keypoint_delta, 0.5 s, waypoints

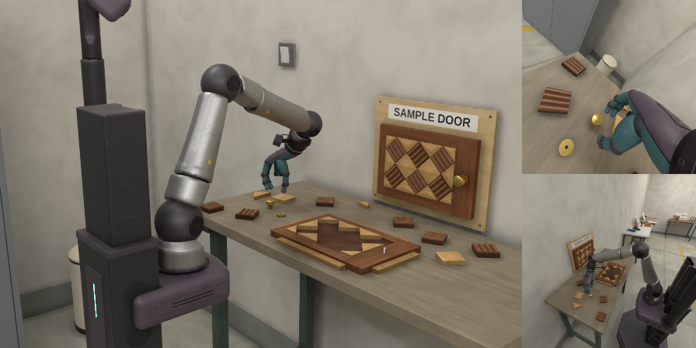R 46 505 1748, 0 100 -1, -71 1 70, 44, tips 15 17 124, 23 76 126, 6 76 125, -10 41 66, -21 39 59. Base. Camera 1377, 0 26 97, 100 0 0

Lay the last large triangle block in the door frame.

R448525625502501497497501505t500501501i500500500m500501501r500500500l500500500
